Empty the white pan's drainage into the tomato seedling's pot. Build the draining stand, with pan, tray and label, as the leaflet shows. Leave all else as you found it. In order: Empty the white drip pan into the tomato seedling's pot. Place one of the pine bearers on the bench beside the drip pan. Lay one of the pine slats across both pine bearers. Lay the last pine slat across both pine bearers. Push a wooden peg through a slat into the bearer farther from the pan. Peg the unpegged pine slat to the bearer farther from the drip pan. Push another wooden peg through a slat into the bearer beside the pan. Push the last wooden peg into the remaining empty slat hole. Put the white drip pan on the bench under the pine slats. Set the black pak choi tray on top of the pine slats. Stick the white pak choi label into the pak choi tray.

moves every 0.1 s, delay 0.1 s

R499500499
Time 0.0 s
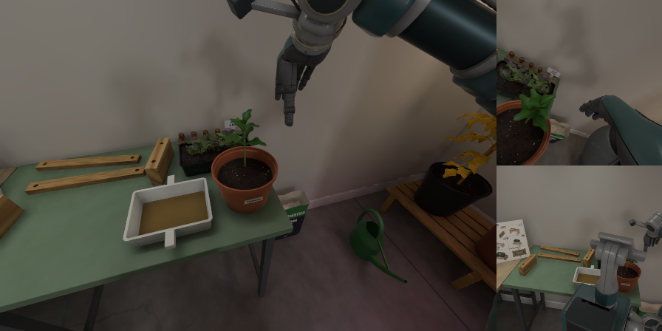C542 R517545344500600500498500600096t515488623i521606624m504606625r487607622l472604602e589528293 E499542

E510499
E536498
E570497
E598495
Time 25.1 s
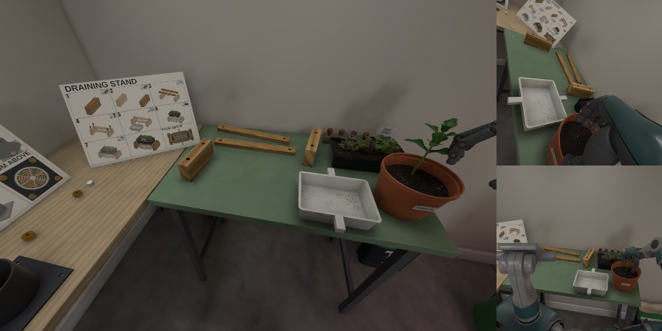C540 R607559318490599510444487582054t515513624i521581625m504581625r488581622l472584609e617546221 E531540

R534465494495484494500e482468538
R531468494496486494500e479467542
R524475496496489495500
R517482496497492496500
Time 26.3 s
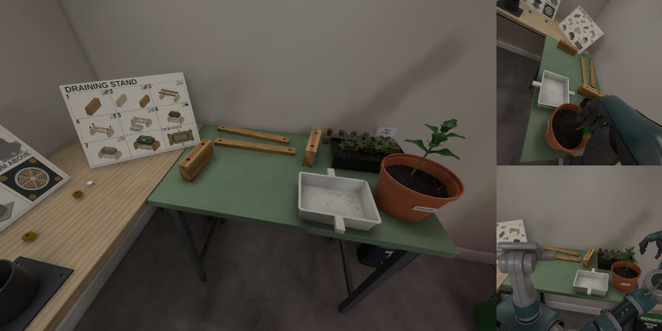C540 R627540314500600500422500562054t515513624i521581625m504581625r488581622l472584609e604528245 E531540

hold
hold
hold
B501500501
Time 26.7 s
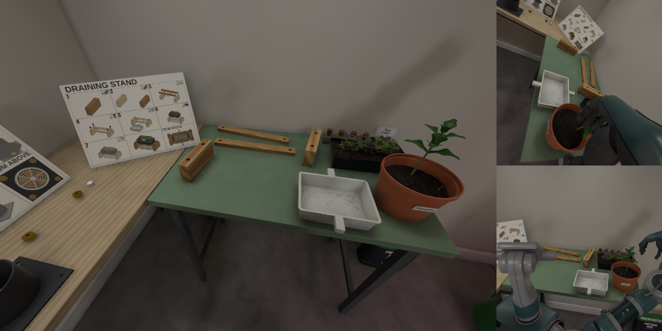C540 R627540314500600500422500562054t515513624i521581625m504581625r488581622l472584609e605529245 E531540

B506505506
B514515516
R497500502 B523526528
B531536539
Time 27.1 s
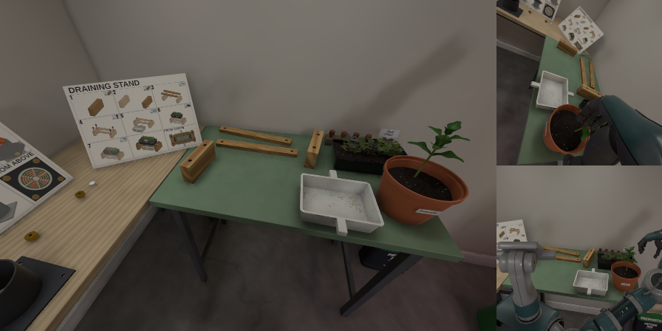C540 R627540314499600501422499562054t515513624i521581625m504581625r488581622l472584609e604529247 E531540

B538544546
B542549550
B543551552
B542550553
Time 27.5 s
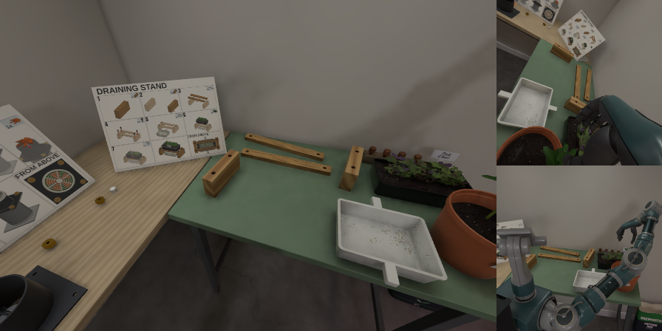C540 R626540315500600500422500562054t515513624i521581625m504581625r488581622l472584609e604529246 E531540

B540547550
B536542545
B530535537
B522526528
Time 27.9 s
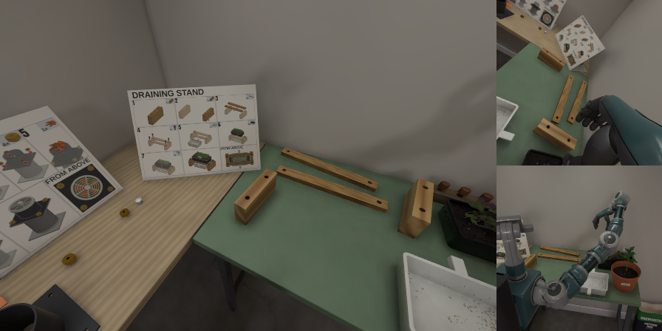C540 R626540314500600500422500562054t515513624i521581625m504581625r488581622l472584609e605529244 E531540

B513516517
hold
hold
hold
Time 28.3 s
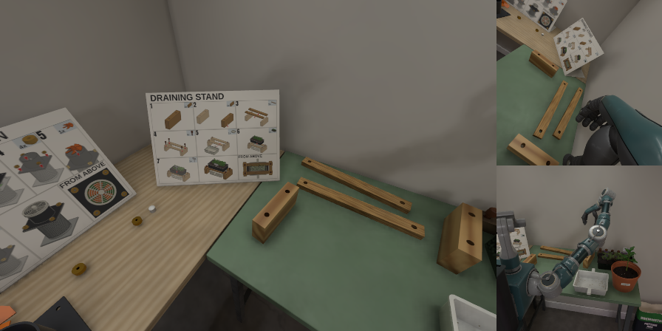C540 R627540313500600500422500562054t515513624i521581625m504581625r488581622l472584609e606529243 E531540

hold
hold
hold
hold
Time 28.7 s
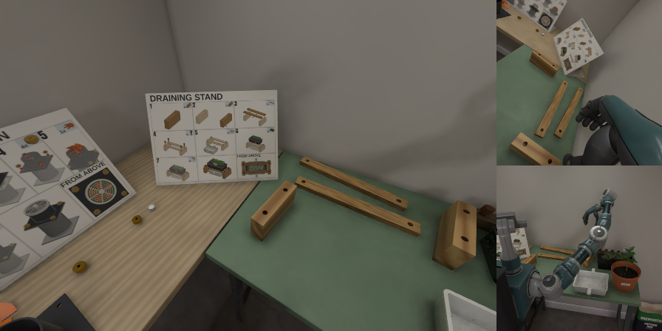C540 R627540314500600500422500562054t515513624i521581625m504581625r488581622l472584609e605529245 E531540

hold
hold
E488501
E462503
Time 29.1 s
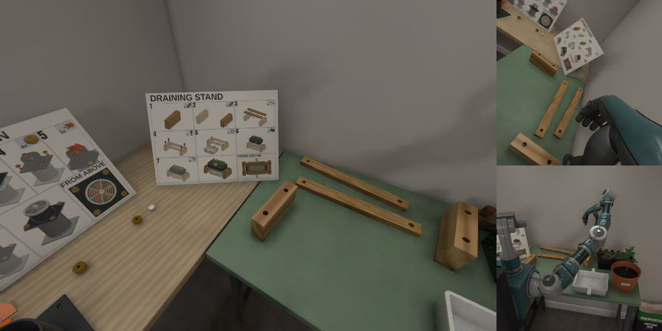C540 R627540314500600500422500562054t515513624i521581625m504581625r488581622l472584609e605529245 E531540

E428506
E399508
E388509
E398509
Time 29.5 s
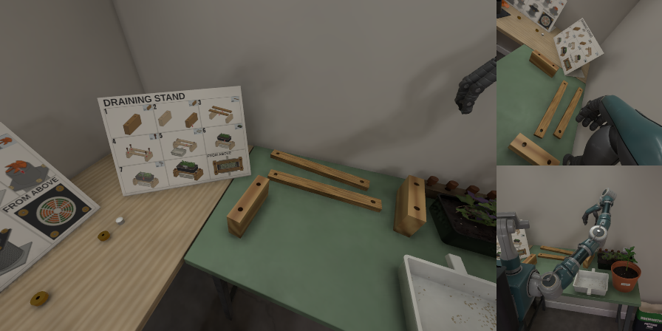C541 R604540341500600500410500543054t515513624i521581625m504581625r488581622l472584609e599528268 E519541

E428506
hold
hold
hold
